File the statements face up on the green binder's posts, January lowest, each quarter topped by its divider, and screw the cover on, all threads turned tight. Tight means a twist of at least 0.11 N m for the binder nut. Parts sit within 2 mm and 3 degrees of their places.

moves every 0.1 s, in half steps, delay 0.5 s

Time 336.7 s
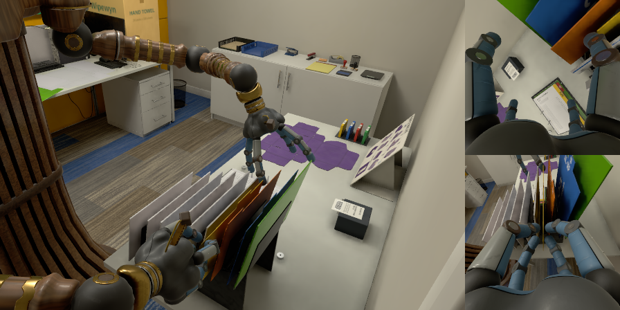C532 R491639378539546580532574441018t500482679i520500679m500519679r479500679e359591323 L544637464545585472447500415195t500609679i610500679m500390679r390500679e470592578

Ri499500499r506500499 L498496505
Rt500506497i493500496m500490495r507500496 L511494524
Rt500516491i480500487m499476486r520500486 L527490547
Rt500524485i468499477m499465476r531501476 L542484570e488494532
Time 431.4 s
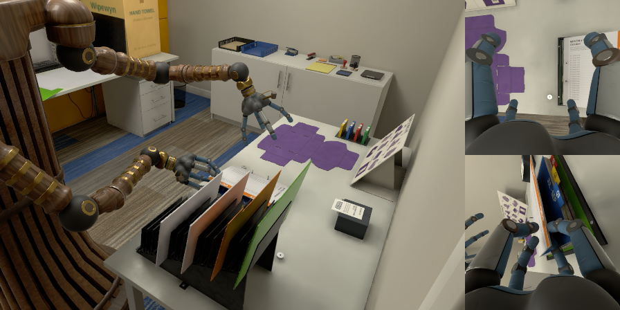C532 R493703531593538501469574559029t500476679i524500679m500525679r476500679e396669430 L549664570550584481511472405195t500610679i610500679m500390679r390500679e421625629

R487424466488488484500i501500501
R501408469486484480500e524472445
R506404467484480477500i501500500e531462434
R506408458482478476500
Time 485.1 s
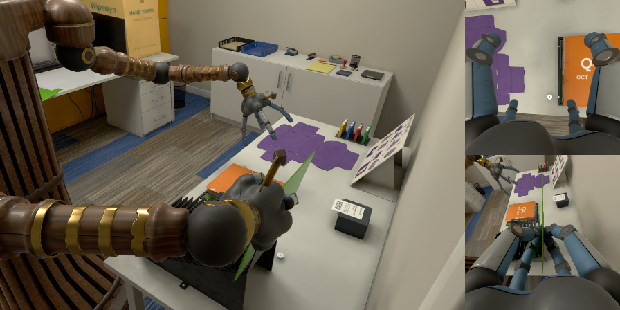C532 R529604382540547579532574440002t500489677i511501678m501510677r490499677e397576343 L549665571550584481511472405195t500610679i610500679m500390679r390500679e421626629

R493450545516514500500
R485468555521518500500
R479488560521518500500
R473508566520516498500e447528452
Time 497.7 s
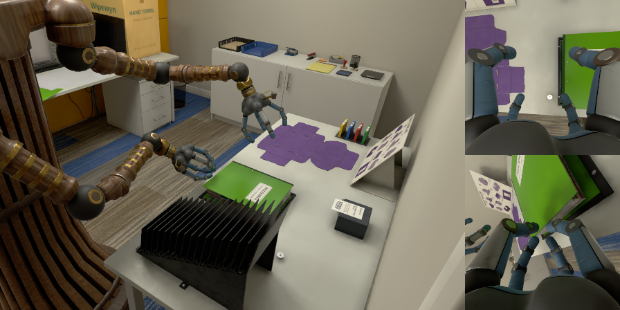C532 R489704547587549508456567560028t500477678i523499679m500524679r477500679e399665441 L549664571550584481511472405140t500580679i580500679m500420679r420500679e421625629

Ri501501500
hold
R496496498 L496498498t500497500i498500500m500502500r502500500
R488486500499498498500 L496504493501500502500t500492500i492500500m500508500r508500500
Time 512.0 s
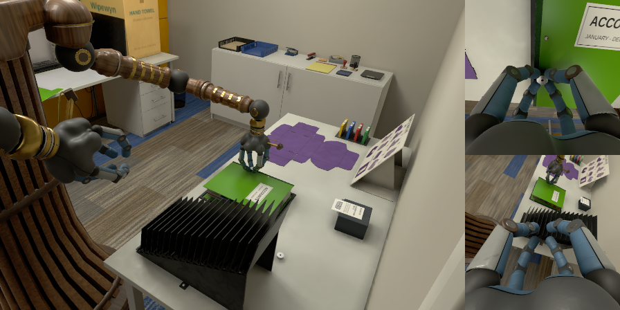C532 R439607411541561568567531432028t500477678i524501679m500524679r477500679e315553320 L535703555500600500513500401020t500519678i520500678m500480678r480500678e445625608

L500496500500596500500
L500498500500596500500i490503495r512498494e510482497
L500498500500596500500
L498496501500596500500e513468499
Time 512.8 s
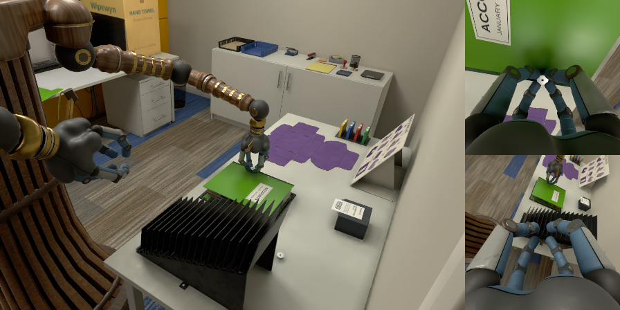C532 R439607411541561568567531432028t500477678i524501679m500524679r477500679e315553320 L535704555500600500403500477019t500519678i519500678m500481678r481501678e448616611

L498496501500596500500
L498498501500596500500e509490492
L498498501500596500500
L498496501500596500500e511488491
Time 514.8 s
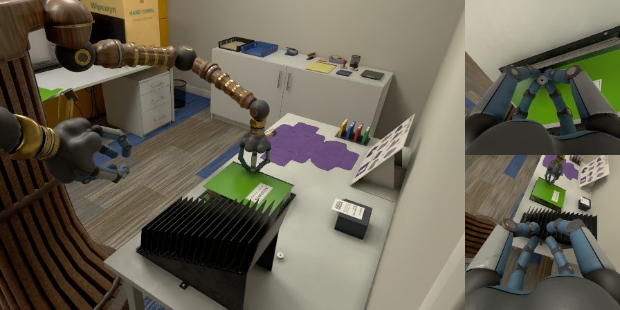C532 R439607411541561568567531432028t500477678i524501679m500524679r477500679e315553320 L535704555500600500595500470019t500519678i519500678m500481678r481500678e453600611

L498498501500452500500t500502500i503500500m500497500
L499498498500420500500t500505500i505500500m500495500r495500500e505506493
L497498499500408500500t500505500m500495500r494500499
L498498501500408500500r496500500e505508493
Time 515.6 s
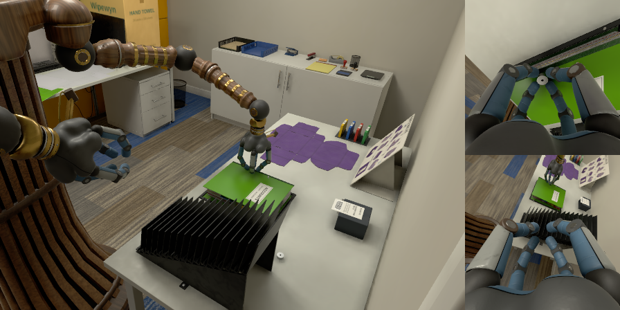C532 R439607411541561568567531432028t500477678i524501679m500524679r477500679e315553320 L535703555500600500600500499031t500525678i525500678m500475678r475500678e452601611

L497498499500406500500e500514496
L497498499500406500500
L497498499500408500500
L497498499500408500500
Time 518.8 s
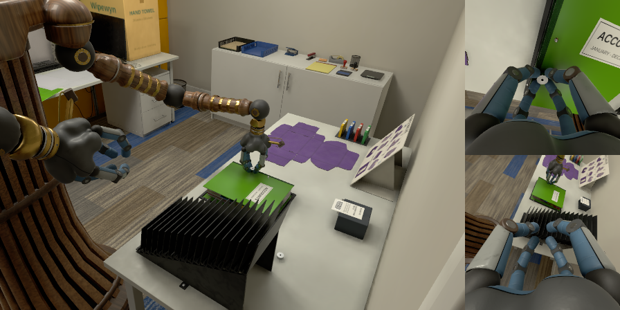C532 R439607411541561568567531432028t500477678i524501679m500524679r477500679e315552320 L535703555500600500550500414022t500520680i521500680m500479680r479501680e441641600

L498498501500550500500e508480509
L498498501499586498500
L498498501499600498500i489500494m501511494e509470516
L498498501500600500500t500491495i487500493m501513493r513499493
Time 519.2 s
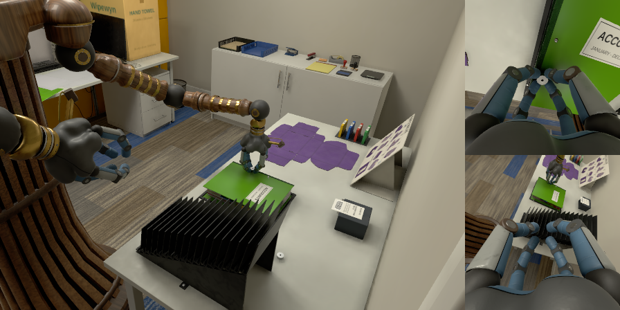C532 R439607411541561568567531432028t500477678i524501679m500524679r476500679e315553320 L535704555500600500550500413020t500519679i519500679m499480679r480500679e441641600

L498498501500598500500t500490494i486501492m501515492r514499492e513468511
L498498501500598500500
L498498501500596500500t500490495m502514493r514498493e512470509
L498496501500596500500
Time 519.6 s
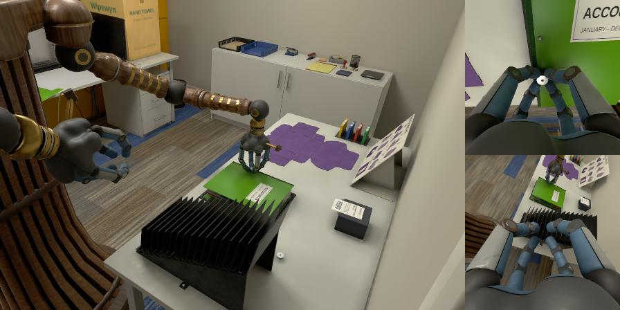C532 R439607411541561568567531432028t500477678i524501679m500524679r477500679e315553320 L535704555500600500498500400020t500519679i519500679m499479679r480501679e442637604

L499496503500596500500e511470507
L499498503500596500500
L498496501500596500500
L500498500500596500500e513472502
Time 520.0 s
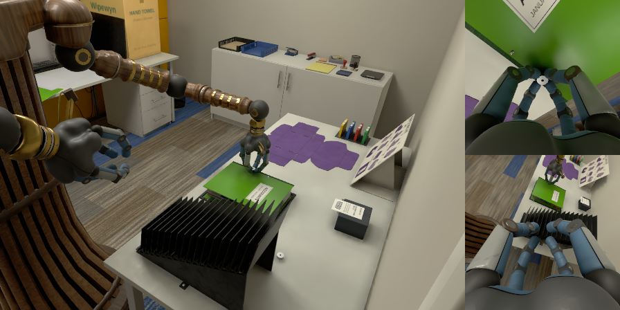C532 R439607411541561568567531432028t500477678i524501679m500524679r477500679e315553320 L535704555500600500431500428020t500519679i519500679m499480679r480501679e444630607

L500498500500596500500
L500498500500596500500
L500498500500596500500e512476500
L500498500500596500500
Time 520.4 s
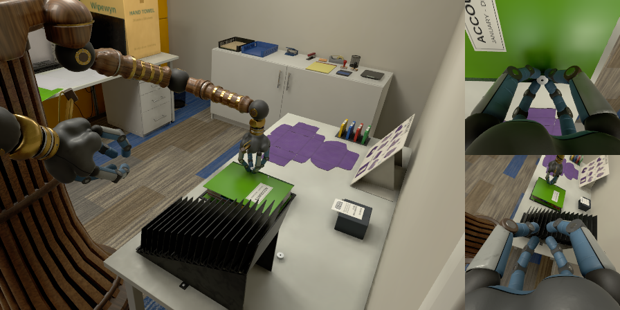C532 R439607411541561568567531432028t500477678i524501679m500524679r477500679e315553320 L535704555500600500400500493020t500519679i519500679m500480679r480500679e445625609

L500496500500598500500
L500496500500598500500e511480496
L500498500500596500500e513464499
L499498498500596500500e513462499
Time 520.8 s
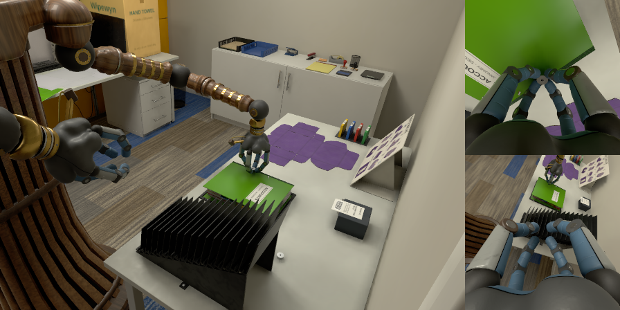C532 R439607411541561568567531432028t500477678i524501679m500524679r477500679e315553320 L535704555500600500421500562020t500519679i520501679m500480679r480500679e447619610

L499498498500596500500
L498498501500596500500
L497496499500596500500e507486496
L497498499500596500500i485499492m500514492r512500493
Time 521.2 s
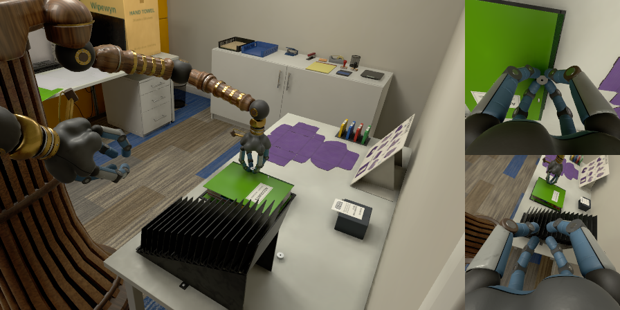C532 R439607411541561568567531432028t500477678i524501679m500524679r477500679e315552320 L535704555500600500484500599020t500519679i520501679m500480679r481500679e449613611

L497498499500596500500e509484495
L497496499499596498500
L497496499499596498500e509490495
L497496499500596500500
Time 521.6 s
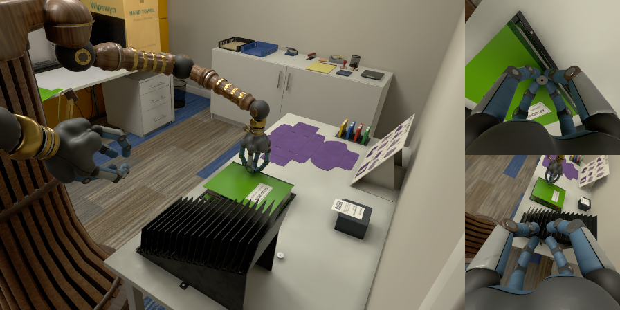C532 R439607411541561568567531432028t500477678i524501679m500524679r477500679e315552320 L535704555500600500554500584020t500519679i520501679m500480679r480500679e450609611

L497498499500596500500i486501493m502514493r513498494e511490491
L497496499500596500500e512476493
L497496499500572500500t500495498i494501497m501507497r506499497
L498498501500532500500t500501500i500499500m499500500r500500499e508490493
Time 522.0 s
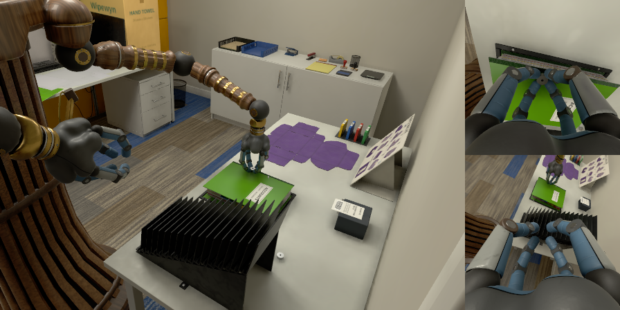C532 R439607412541561568567531432028t500477678i524501679m500524679r477500679e315552320 L535704555500600500596500526020t500519679i519499679m499480679r480501679e451606611

L498498501500508500500i501500500m500499500r499500500
Lt500502500i502500500m500499500r499500500
L497498499500476500500t500502499i502500499m501498499r498500499
L497498499500436500500t500503499i503500499m500497499r497500499
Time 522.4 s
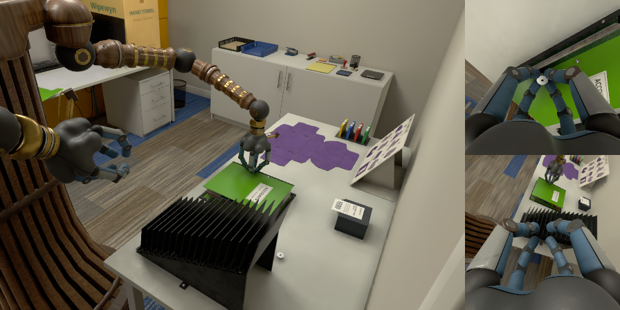C532 R439607411541561568567531432028t500477678i524501679m500524679r477500679e315552320 L535704555500600501592500461020t500519679i519500679m499480679r480501679e452602611

L498498501500412500500t500506500i506500500m501494500r494500500
L498498501499406498500m501496500r496499500
L498498501500406500500t500503500i503501500
L497498499500408500500r499499500
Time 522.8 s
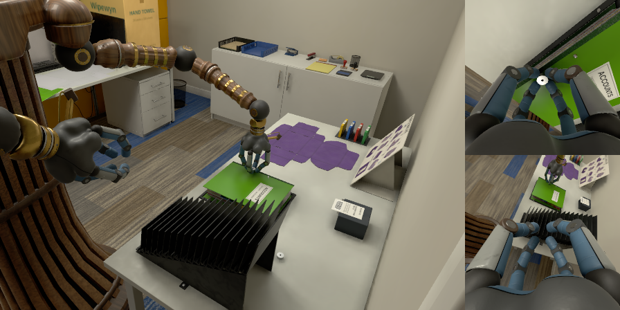C532 R439607411541561568567531432028t500477678i524501679m500524679r476500679e315552320 L535704555500600501593500464025t500522679i522499679m499477679r478501679e452602611

L497498499500408500500e502514495
L497498499500406500500
L498498501500406500500
L498498501500406500500e502516492
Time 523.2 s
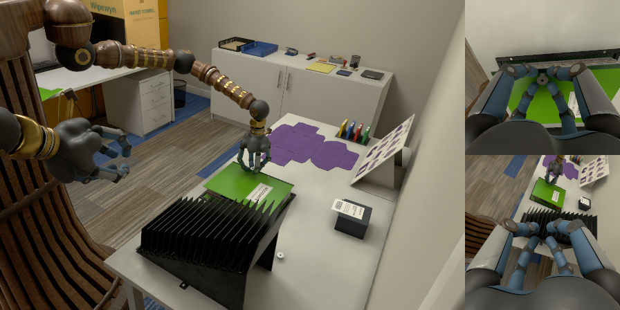C532 R439607411541561568567531432028t500477678i524501679m500524679r477500679e315552320 L535704555500600500595500532035t500527679i527499679m500473679r473501678e451606611

L498498501500406500500
L499498498500408500500e500510496
L497500499500408500500
L497498499500406500500
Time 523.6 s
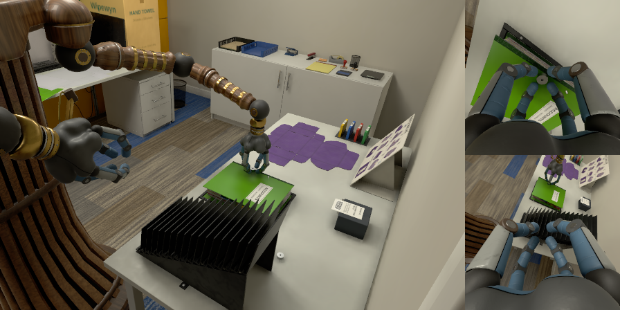C532 R439607411541561568567531432028t500477678i524501679m500524679r477500679e315553320 L535704555500600500550501586035t500527679i527500679m500473679r473500678e450610611

L497498499500406500500e499516494
L498498501500408500500
L498498501500408500500
L497498499500406500500e500520491
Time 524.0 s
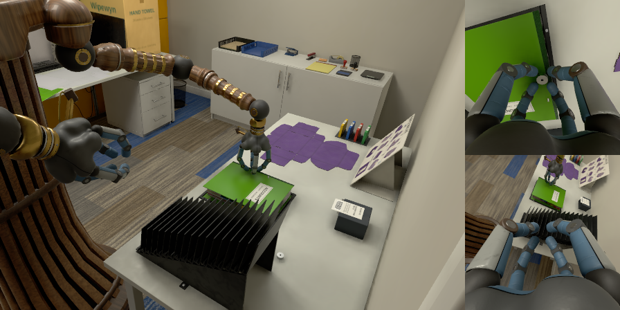C532 R439607411541561568567531432028t500477678i524501679m500524679r476500679e315553320 L535704555500600499482500598035t500527679i527500679m500473679r473500678e449612611

L497498499500406500500
L499498498500404500500e499522489
L497498499500402500500
L498498501500402500500e500522488
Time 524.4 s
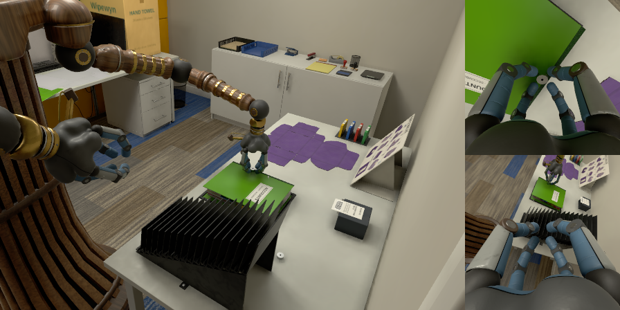C532 R439607411541561568567531432028t500477678i524501679m500524679r476500679e315553320 L535704555500600499422501562035t500527679i527500679m500473679r473500678e447617611

L497500499500404500500
L500498500500404500500e499520489
L497498499500402500500
L498496501502402499500
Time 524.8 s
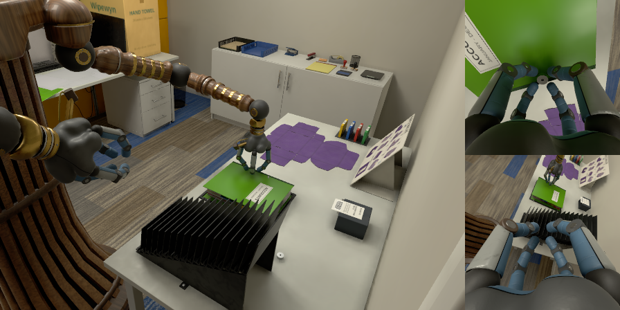C532 R439607411541561568567531432028t500477678i524501679m500524679r477500679e315552320 L535703555500600500400500493035t500527679i527500679m500473679r473500678e446621610

L497500499500402500500e497526486
L497500499500402500500
L497498499500402500500e498524485
L497498499502404499500t500496500i497500500m500503500r503500500
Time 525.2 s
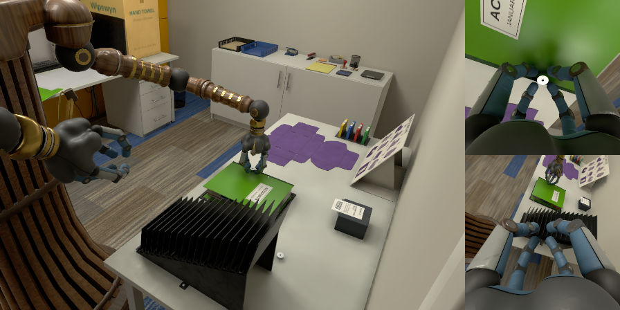C532 R439607411541561568567531432028t500477678i524501679m500524679r476500679e315553320 L535704555500600500431500427035t500527679i527500679m500473679r473500678e445626608

L498498501502404499500t500495500i496500500m500504500r504500500e496526481
L497498499500410500500t500495500i496500500m500504500
L497498499500442500500t500495500i495500500m500505500r504500500
Lt500495500i495500500m500505500r504500500
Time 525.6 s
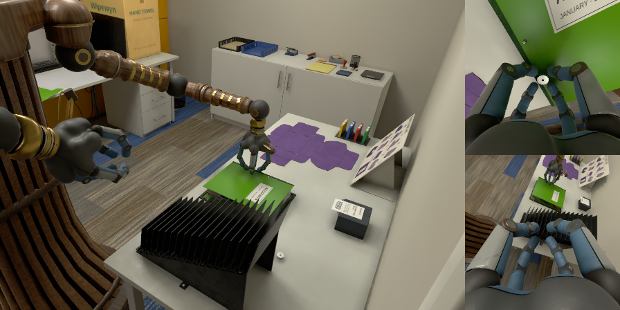C532 R439607411541561568567531432028t500477678i524501679m500524679r477500679e315553320 L535704555500600500499500400035t500527679i527500679m500473679r473500678e443632606

L498498501t500495500i495500500m500505500r504500500
Lt500501500i499500500m500501500r505500500
L498498501500500500500t500501499i500500499m500500499r502500500
Lt500494497i494500497m501506497r504500497
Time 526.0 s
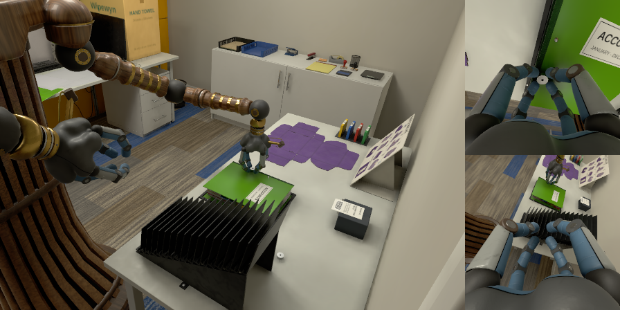C532 R439607411541561568567531432028t500477678i524501679m500524679r477500679e315552320 L535704555500600500557500418024t500521679i522500679m500477679r477500679e442638602

L498500501500506500500t500491496i489500495m500511495r509500495
L498498501500542500500t500492497i490500496m500510496r508500496e508482507
L498498501500580500500i490500495m500510495r509500495
L498498501499596498500t500492496i489500494m500512494r510500495e510470513
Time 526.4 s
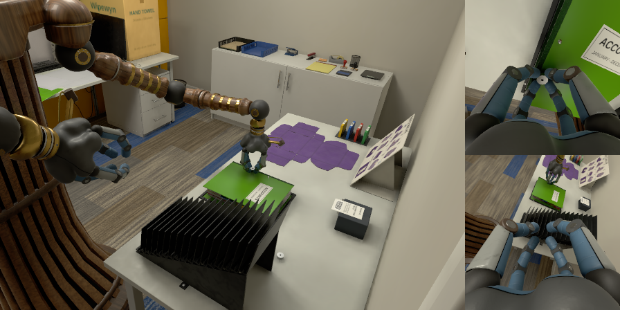C532 R439607411541561568567531432028t500477678i524501679m500524679r477500679e315552320 L535704555500600500558500418023t500521679i521500679m500479679r480500679e442638602

L498498501499598498500t500491495i488500494m501513493r511500494
L498498501500598500500t500490495i487500493m501514493r512500494e512470509
L498498501500596500500
L498498501500596500500m500514493e511470507
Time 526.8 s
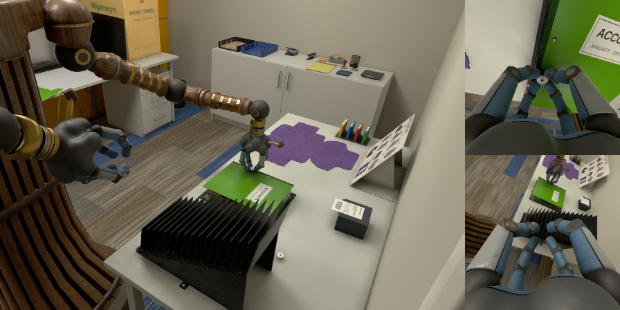C532 R439607411541561568567531432028t500477678i524501679m500524679r477500679e315553320 L535704555500600500530500405019t500519679i519500679m499480679r480500678e443635604

L498498501500598500500
L498498501500598500500e513474502
L498498501500598500500
L498498501500598500500e513474502
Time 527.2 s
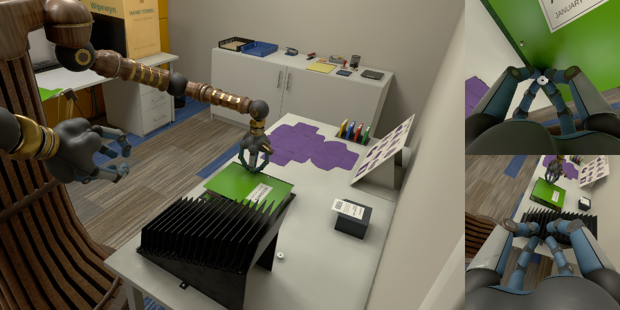C532 R439607411541561568567531432028t500477678i524501679m500524679r476500679e315553320 L535704555500600500458500409018t500519679i519500679m500481679r480500678e444629607

L500498500500598500500
L500498500500598500500e511478499
L500498500500596500500
L500498500500594500500e513468499
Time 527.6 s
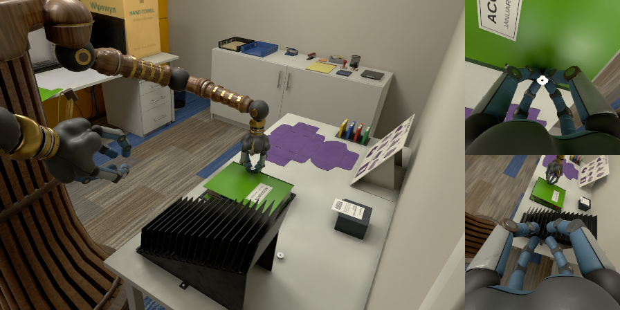C532 R439607411541561568567531432028t500477678i524501679m500524679r477500679e315553320 L535704555500600500407500463018t500519679i519500679m500481679r481500678e446623609

L500498500500594500500e516462500
L500498500500594500500
L500498500500594500500e508480498
L500498500500594500500
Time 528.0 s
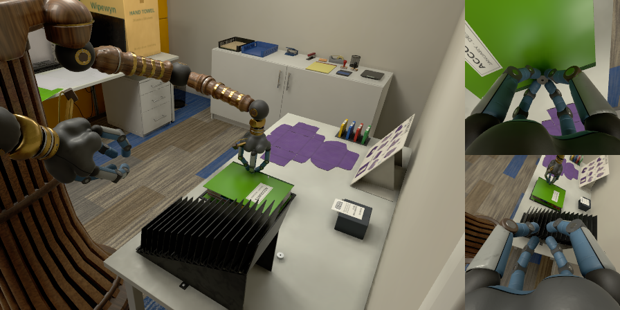C532 R439607411541561568567531432028t500477678i524501679m500524679r477500679e315552320 L535704555500600500406500535018t500519679i519500679m500481679r481500678e447618610

L500498500500594500500
L498498501500592500500e507486496
L500498500499592498500
L500498500499594498500
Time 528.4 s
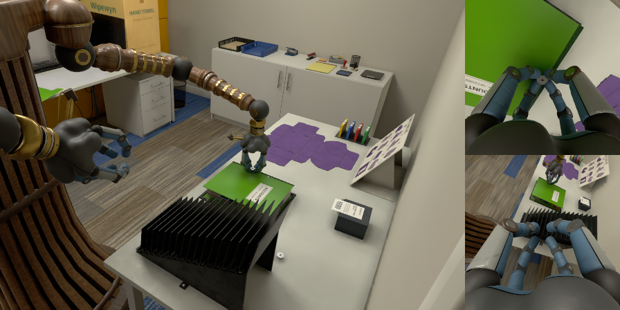C532 R439607411541561568567531432028t500477678i524501679m500524679r477500679e315553320 L535704555500600500453500588018t500519679i519500679m500481679r481500678e449612611

L497498499500594500500t500489495i486499493m498514493r510500495e509488495
L497498499500594500500
L499498498500594500500e509490492
L499498498500594500500
